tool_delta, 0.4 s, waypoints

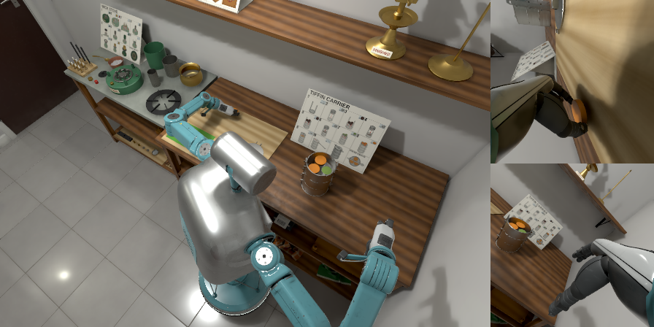R 349 879 300, 15 97 22, 54 -26 80, 96, tips 15 -12 123, 21 106 124, 4 106 125. L -127 1263 1227, 36 71 60, -85 -1 53, 30, tips 15 -15 124, 15 -76 125, 6 -43 66. Base. Camera 1296, -4 83 56, 100 5 0

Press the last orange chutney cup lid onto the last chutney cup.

R500500500 L462466445508500508485t501484498i502515497m500499498 B500500500
